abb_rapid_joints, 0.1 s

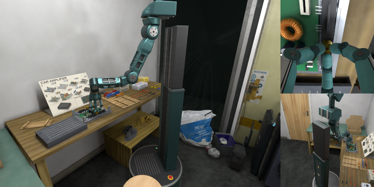R joints -10 20 73 -39 -91 -93, 501 7 903, 1 1 -100, -20 98 1, 10, tips 0 -13 152, 12 7 153, -10 6 151. Torso joints 827. Base. Camera 388 1072 1422, -20 -91 -35, -98 22 0
MoveAbsJ [-10.2,20.1,73.3,-39.3,-91.4,-92.7], vmax, fine, tool0;
g_MoveTo 9.6;
Set_thumb [0.0,-13.0,152.5];
Set_index [12.3,7.1,152.8];
Set_middle [-10.5,6.1,151.5];
Set_torso [827.3];
Set_base [0.0,0.0,0.0];

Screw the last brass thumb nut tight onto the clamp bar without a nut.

MoveAbsJ [-9.5,27.7,60.3,-36.4,-105.8,-67.0], vmax, fine, tool0;
g_MoveTo 7.9;
Set_thumb [0.0,-13.5,152.3];
Set_index [9.3,5.1,151.8];
Set_middle [-11.5,6.1,153.4];
Set_base [-0.3,0.0,0.0];
